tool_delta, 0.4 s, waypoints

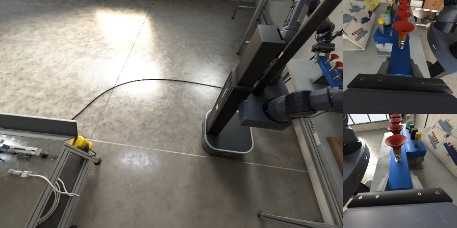R 968 673 370, 12 50 86, 99 1 -14, 50. L 1029 673 799, -13 49 -86, -99 -1 14, 50. Base. Camera 735, 0 87 50, 100 0 0

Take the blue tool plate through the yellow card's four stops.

R559499465499500500490 L560502465500500501490 B500500500
